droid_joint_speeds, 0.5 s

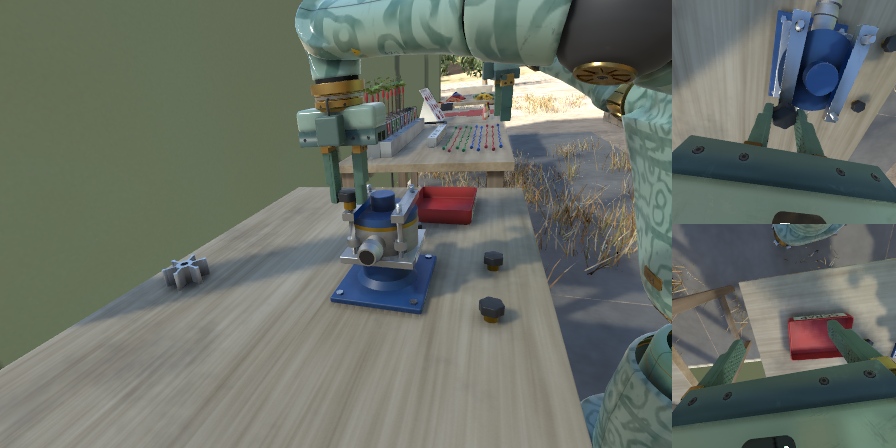R joints 146 58 -93 123 -103 130 -159, 399 -244 214, 0 0 -100, 0 100 0, 110. L joints 133 25 -109 60 -105 116 -106, 654 220 165, 0 -1 -100, -99 15 0, 29. Torso joints 165. Base. Camera 517 686 309, 30 -88 -36, -95 -28 -11

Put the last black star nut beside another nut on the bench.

[-0.02, 0.00, -0.01, 0.00, 0.00, -0.02, 0.01, 0.00, -0.12, 0.02, 0.21, -0.02, -0.24, 0.14, 2.18, 0.99, 0.006, 0.000, 0.000, 0.000]
